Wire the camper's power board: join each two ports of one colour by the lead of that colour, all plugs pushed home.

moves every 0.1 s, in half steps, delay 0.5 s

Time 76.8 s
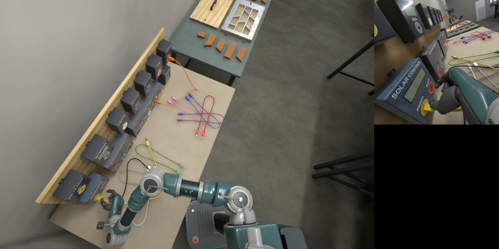C566 R419769264426552543550500586017t515524624i514569625m507543574r490540567l479539561e484704275

R568522601490522490500
R566524601488524490500
R566530597488526490500
R564534589488528490500
R559536579488528492500
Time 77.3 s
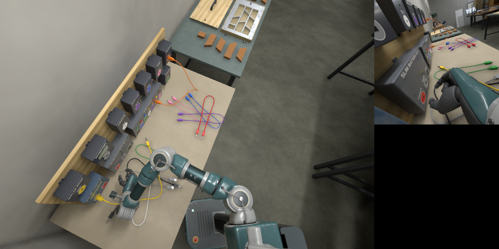C566 R438774293442562553567500574016t515525624i515569626m507543574r490540566l479539560e494703298

R549534563488526494500
R539530547490522494500
R525520528494516496500
R516512514496510498500
hold
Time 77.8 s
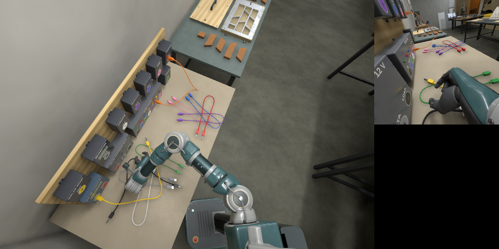C566 R456782320461573557583500556016t515525624i515569626m507543574r490540566l479539560e508704316

R504500500
R502498500500500500500
hold
hold
R498502506
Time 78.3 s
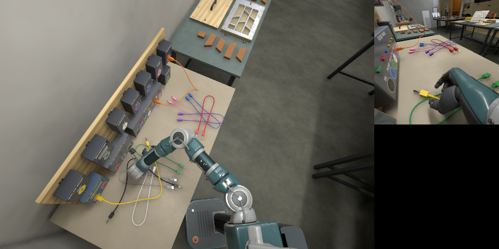C566 R465789332475579557591500541016t515525624i515569626m507543574r490540566l479539560e513706320

R496510516
R492522526
R489530532502500500500
R489532528
R494530520
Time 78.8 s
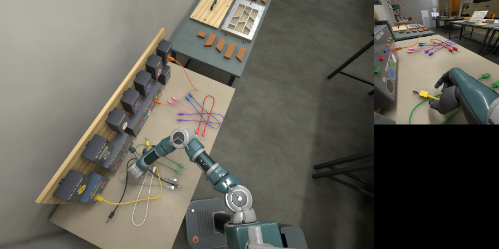C566 R466790332476579556592500540016t515525624i515569626m507543574r490540566l479539560e514706320

R498520510500500502500
R500512502
R500504500
hold
hold
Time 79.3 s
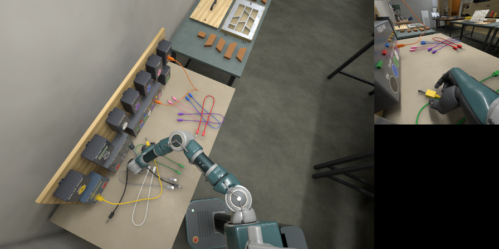C566 R463795339476578557592499540016t515525624i515569626m507543574r490540566l479539560e512709318

hold
Rt498499501
R504498500
hold
hold
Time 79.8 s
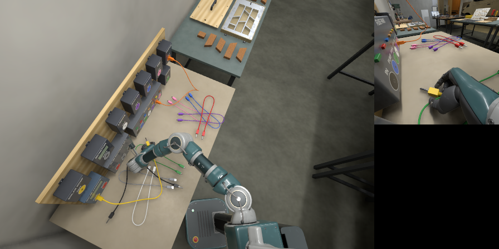C566 R462799341475578557592500540015t516526624i515569626m507543574r490540566l479539560e511711317

hold
Rt499506500i500494500
R502498498t500506500
Rt500507499i501494500
Rt500507499i501494500
Rt499506500i501494500
Rt499505500i500499500
Rt500509497i502489497m500500499
Rt502526489i505472488m500500497r500501498l500500498
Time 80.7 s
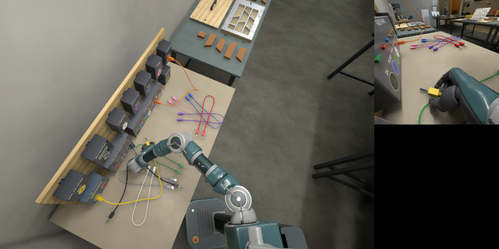C566 R462799341475578557592500540013t515527625i515566626m507543574r490540566l479539560e511711317

Rt504539480i508460478r500500497l501500497
Rt505542477i509458474m500500497r500500497
Rm500500497r500500497l501501497
Rm500500497r500500497
Rm500500497r500500497l500500498
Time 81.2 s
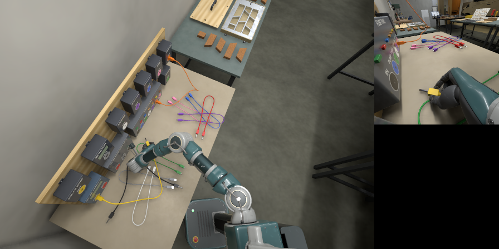C566 R462799341475578557592500540004t516533625i516562626m507543574r490540566l479539560e511711317

R502496498m500500497r500500497l500500498
R502484498e496490500
R506470496500498500500t505541477m500500497r500501497l500501498
R524454482500486500500
R545446467500472500500m500500497l500501498
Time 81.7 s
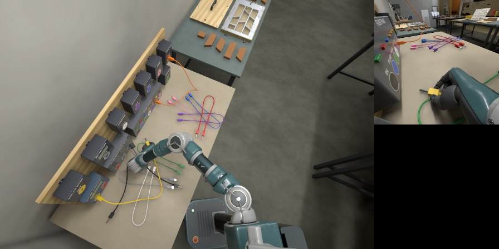C566 R462799341475578557592500540002t516535624i516560626m507544570r490540562l479540556e511711317

R567454453502456500500
R577468439502448500500m500501498r500501499l500501499
R571470425500446500500
R554462415500448500500
R522446408500458500500r499501499
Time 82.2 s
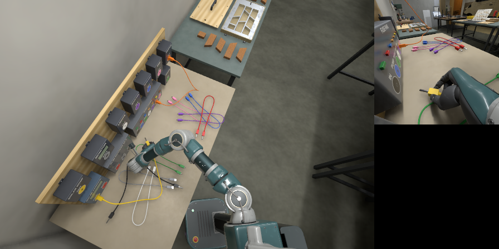C566 R464794339473579556590500544002t516535624i515560626m507544565r490541558l478540553e514706320

R490430408500470500500
R464422411500482500500e456478479
R454420415500492500500
R447418419500496500500
R447418419500496500500
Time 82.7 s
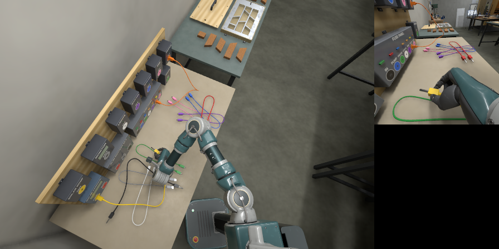C566 R479784324453578540565500576002t516535624i515560626m507545563r490542557l478542551e531700332

R447418419500496500500e431444445
R447418419500496500500e431414433
R445416419500494500500e441404425
R447418421500494500500e455408425
R447418421500496500500e463416421
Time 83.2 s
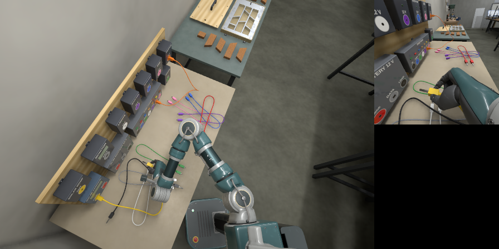C566 R470762298445578529547500588002t516535624i515560626m507545563r489542556l478542551e520695326

R447418421500496500500e471422417
R443418423500496500500e477432418
R437424427500496500500e479452424
R427440441
R423460463500500502500
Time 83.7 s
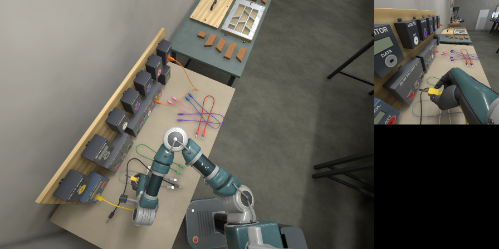C566 R455740277444578527543500590002t516535624i515560626m507545563r489542556l478542551e503674307

R428484489
R442500507
R462508513
R482506508
R494502502
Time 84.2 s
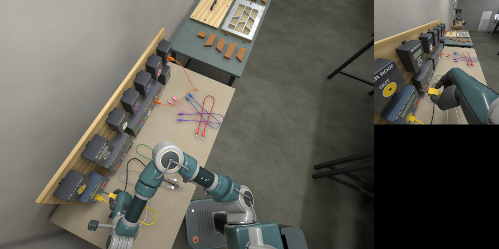C566 R438720257444579526541499591002t515535624i515560626m507545563r489542556l478542551e496658285

hold
hold
R492496500500508498500
R484496504498514496500
R482496504498512498500
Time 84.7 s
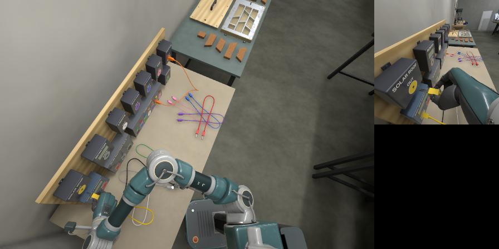C566 R423719258443578526541500591002t515535624i515560626m507545563r489542556l478542551e493661280

R486496504500506500500
R492496504
R494498502
R492498502
R490500504
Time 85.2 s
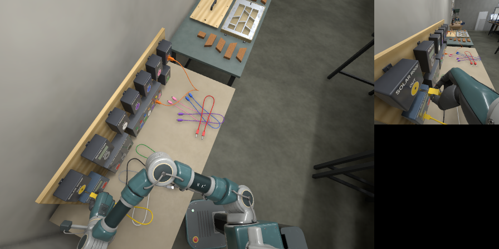C566 R422719258445579528545500590002t515535624i515560626m507545563r489542556l478542551e491662277

R490500504
R490498504
R490496502
R490496504
R488500504
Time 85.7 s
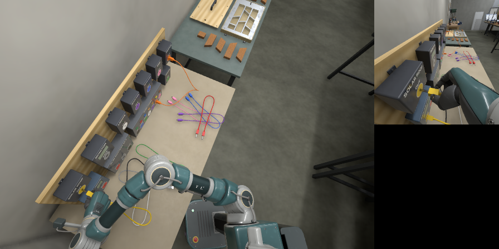C566 R417719260447579530548500588002t515535624i515560626m507545563r489542556l478542551e490663275

R488500504t507538478i510455473r500501500
R492500502
hold
hold
hold
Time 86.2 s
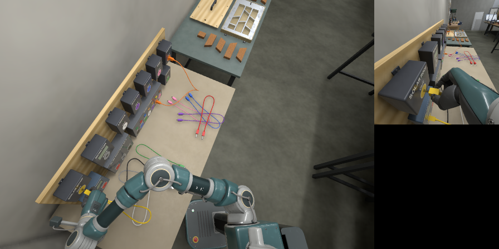C566 R415719261447580529548500588001t514537624i515561626m507545563r489542556l478542551e490664274

R498498500502500504500t507542474i511452469
R500500500508500514500t507543473i511451468
R500502500512500522500
R500502500512502524500
R500502500514502524500
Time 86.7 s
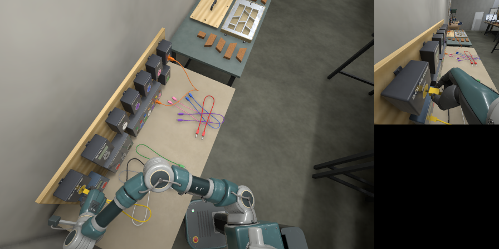C566 R414719262447579530548500588001t515537623i515562626m507545563r490543556l478542551e489665274

R500502500514500524500
R500502502514500526500
R500502502514500526500
R498502502512500522500
R492500504
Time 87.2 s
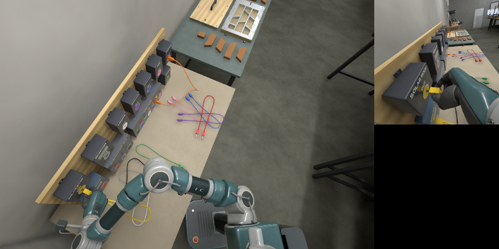C566 R413719261437568536549500587000t514540623i515564626m507545563r490543556l478542551e489665274

R486498506
R482498508
R478498510
R476498512
R474500514t509537476i512446467
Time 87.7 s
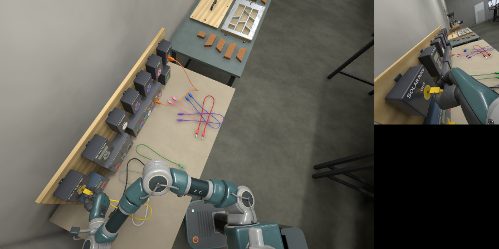C566 R413720261425551542550500587000t513540622i515565626m507545563r490543556l478542551e488666272

R472500513500500502500
R478500510
R478500510
R476500512
R476500512
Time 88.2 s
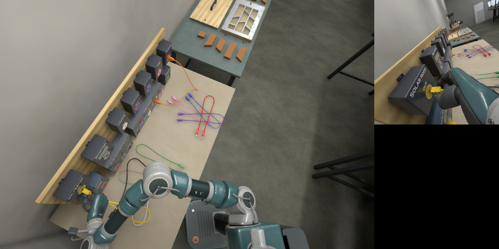C566 R411719261425551543550500587000t512543621i514567627m507545563r490543556l478542551e488667270

hold
hold
hold
hold
hold
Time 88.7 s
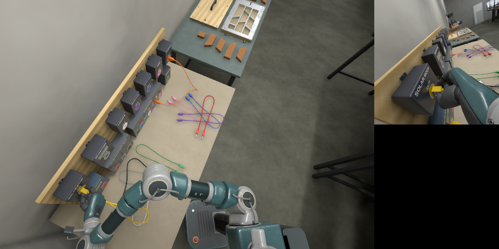C566 R409719262426551543551500586000t510545620i514569627m507545563r490543556l478542551e487668269

hold
hold
hold
hold
R494500502t511533479i512445469
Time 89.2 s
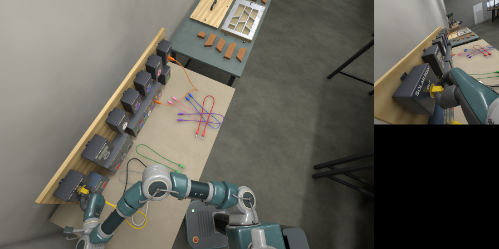C566 R409719261426551543551500586000t510546620i514570627m507545563r490543556l478542551e487668269

R506500492502498502500t509526486i510450476m500500502r500499501l500500501
R508500490t506505497i505472491m499499506r500500503
R506496492t504485503i501494498m500497508r501496506l501497505
R510484490t504481503i500500498m500499508r500498508l501498507
R520474484t503481503r500499507
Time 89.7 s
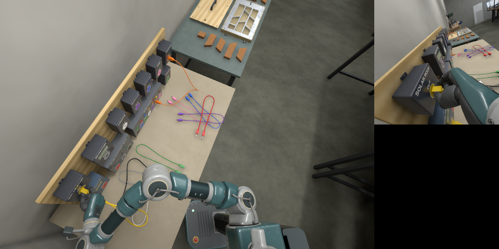C566 R409719261426551544551500586000t510545620i514570627m507545563r490543556l478542551e487668269

R550470481500502500500t501490502m499501504r500501505l500500504
R580476483498506500500t500498500r500500502
R604498488498510498500i500499500e516476522
R618524492496514496500e518464502
R620538492496514496500e518458486
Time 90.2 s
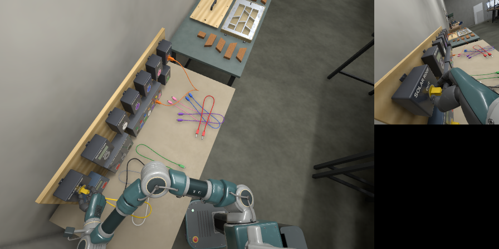C566 R410718261426551543550500586012t515530624i515570626m507543572r490540564l479539557e487667269

R620544490498514496500e512468482
R620548490498516494500e506480484
R620550494496516494500e504486480
R620550496496518494500e498498486
R618550498496520494500e490514494
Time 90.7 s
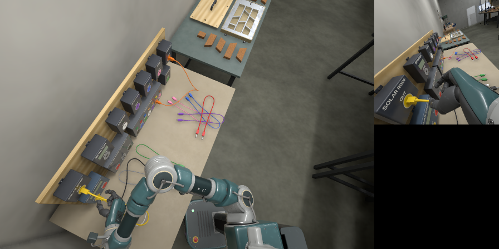C566 R431717257429553547555501583016t515525624i515569625m506543574r490540567l478539560e492658273

R610554506494528494500e484528504
R602558518492538494500e484538516
R583560532490550492500e487542536
R565558543490558492500e493546558
R547556553488562494500e501554582
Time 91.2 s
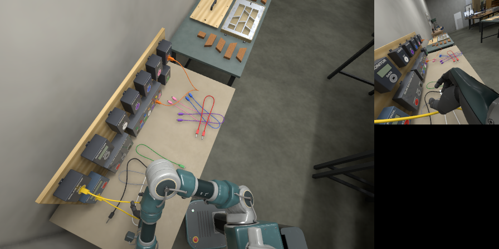C566 R467730256439557555567500574016t515525624i515569625m506543574r490540567l478539560e494653268

R535554557488564496500e510554590
R529550557490564496500
R525548552490564498500e530552595
R521546550490566500500e542562603
R519544550492566502500e552566601
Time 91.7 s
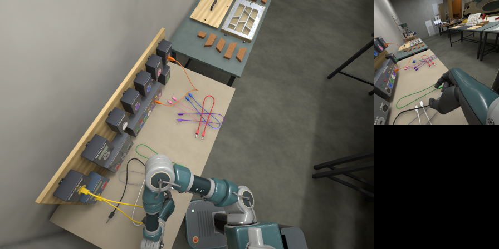C566 R488744263464563569589500546016t515525624i515569625m506543574r490540567l478539560e491662275

R515540548494566502500e556562589
R511538546494566502500e559558577
R507538542496566504500e559550565
R507538542498566504500e561542557
R507536540496566504500e563544553
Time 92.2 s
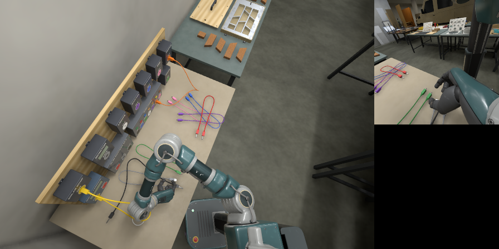C566 R497759279510571570599500486016t515525624i515569625m506543574r490540567l478539560e497677301

R507536542496566504500e563534543
R509536544498566504500e559526537
R509536542500566504500e565528535
R511536542500566504500
R511536544500566506500
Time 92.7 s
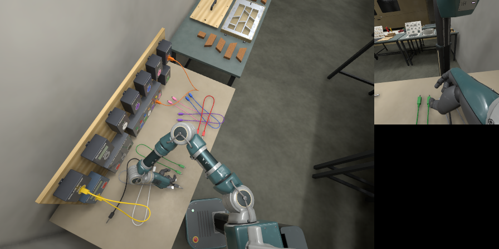C566 R501770291547574548572500430016t515525624i515569625m506543574r490540567l478539560e514691321

R511534542500564506500
R511532538500560504500
R509528530500548504500
R510520522500538504500
R508512514500526502500
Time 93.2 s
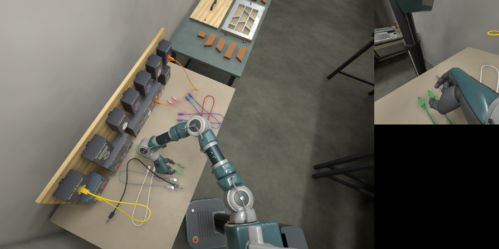C566 R504780301564576510516500401016t515525624i515569625m506543574r490540567l478539560e531699332

R506508508502516502500
hold
hold
R502498498
hold
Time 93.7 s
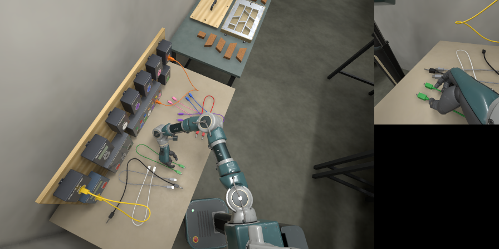C566 R506788310558578479466499406016t515525624i515569625m506543574r490540567l478539560e545700336

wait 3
R500496498
hold
R502498498
hold
hold
R512502494
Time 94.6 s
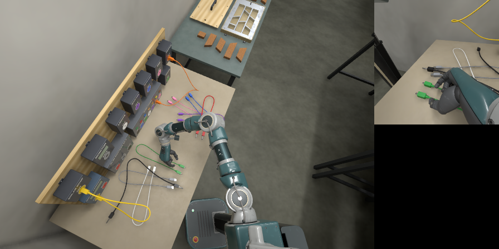C566 R506790311556579475460500408016t515525624i515569625m506543574r490540567l478539560e547700337

R524508490
R536520487498500498500
R542528483
R536532485
R526532488502498500500
R514524492
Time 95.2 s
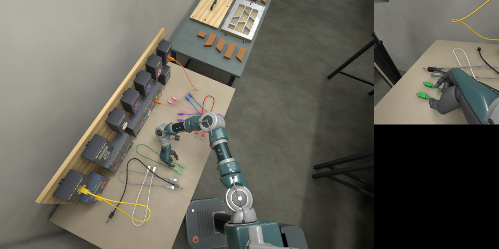C566 R507790310556579475460500408016t515525624i515569625m506543574r490540567l478539560e547700337

R508514494500500500500
hold
hold
hold
Rt500504500i500497500
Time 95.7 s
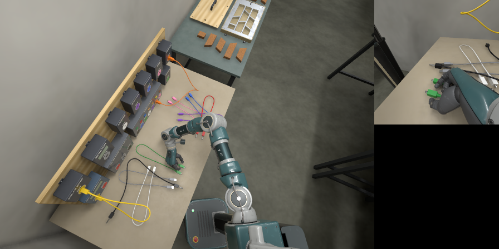C566 R516798307557578476461500408016t515525624i515569625m506543574r490540567l478539560e548701337

hold
Ri500497500
Rt500503500i500497500
Rt500503500i500497500
Ri500497500
Rt499503500i500496500
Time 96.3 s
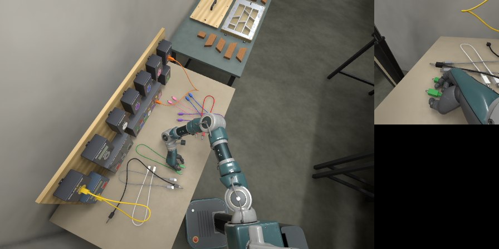C566 R516799307557578475460500408015t515526624i515568625m506543574r490540567l478539560e548701337

Rt499503500
Ri500496500
Rt500503500i500496500
Rt500504500i500496500
Rt501506498i501494498m500500499r500500499l501500499
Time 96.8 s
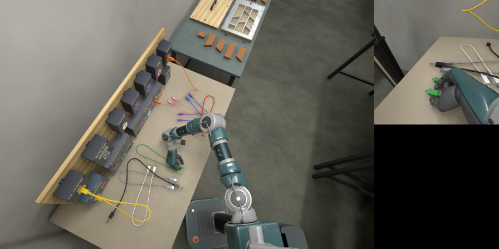C566 R516799307557578475460500408008t516531624i516564625m506543575r490540567l478539560e548701337

Rt502518493i503482492m500500497r500500497l501500498
Rt504530486i506471485l501500497
Rt504532485i506470484m500500497r500500497
Rt502525489i504477489m501500497r500500497l501500497
Rt501516494i503484494m500500497r500500497
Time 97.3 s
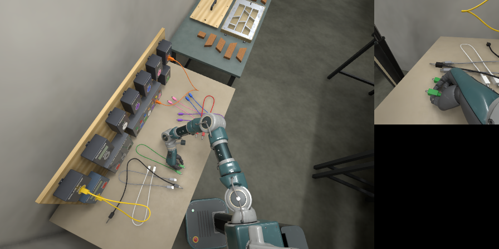C566 R516799307557578475460500408003t515533624i516560626m506543575r490540567l478539560e548701337

Rt501513495i501487495m500500497r500500497l500500498
Rm500500497r500500497l500500498
Rt503513496m500500497l500500498
Rm500500497r500501497l500501498
hold
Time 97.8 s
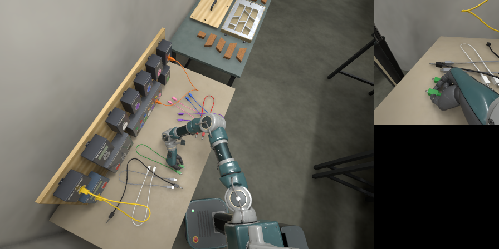C566 R516799307557578475460500408000t515535624i516558625m506544571r490540563l479539557e548701337

Rt502514495m500500497l500501499
hold
Rm500501498r500501499l500501499
hold
R502490498
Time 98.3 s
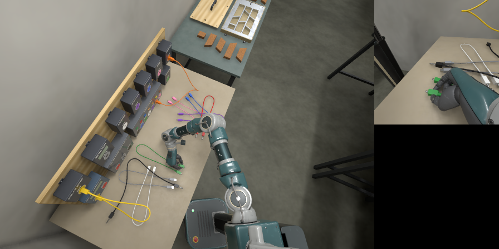C566 R516799307557578475460500408001t515535624i516558625m506544566r490540559l479540553e548701337

R502476498r499501499
R502454500500490500500
R500430502500474500500
R498418502500456500500t502516495i502486495r500501500
R498420504500440500500t502519493i503482493
R498428508500432498500t503523491i504479491
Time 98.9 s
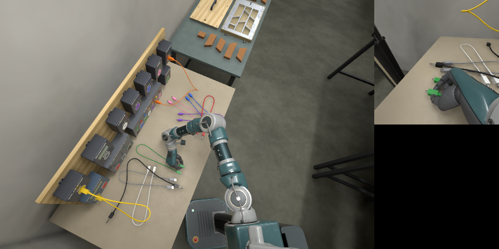C566 R516799307557578475460500408002t515535624i516558625m506545563r490542557l478541551e548701337

R498434508500428498500t504525489i505476488
R496444512500428498500t504528487i505473486
R490456518502428500500t505531485i506470484
R482472524502428500500
R475492534500428498500
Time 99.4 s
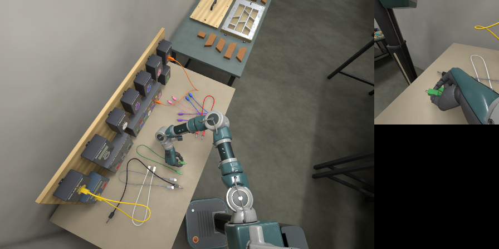C566 R516781309561579493490500401001t515535624i516558625m506545563r490543556l478541551e551698338

R467510543500428498500
R459526549502430500500e448502481
R455536553502432500500
R453538557502432500500
R455538559500432500500
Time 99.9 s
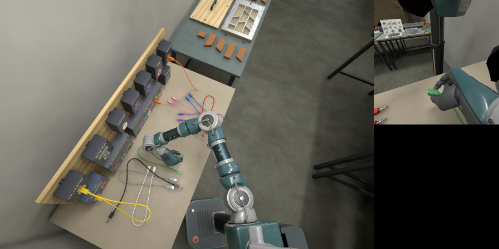C566 R513769315554579530548500412001t515536623i517558625m506545563r490543556l478541551e542698336

R457538559500430500500
R459534559500430502500
R463526561500430502500
R469516563502430500500
R475506564502428500500
